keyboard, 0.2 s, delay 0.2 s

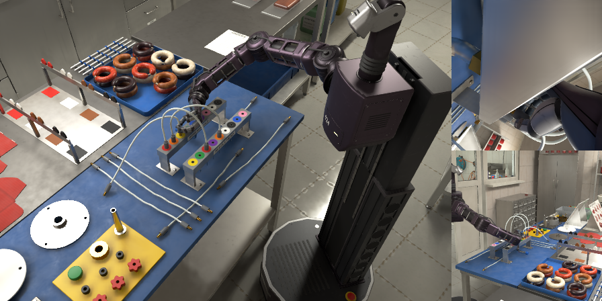R -153 943 992, -74 14 -66, 65 -7 -75, 11, tips 14 27 105, 20 50 105, 5 51 104, -8 36 47, -18 35 43. Base. Camera 1077, 0 73 68, 100 0 0

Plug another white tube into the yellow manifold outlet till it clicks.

> x11 thumb -1 1 0 index 0 -1 1 middle 0 1 1
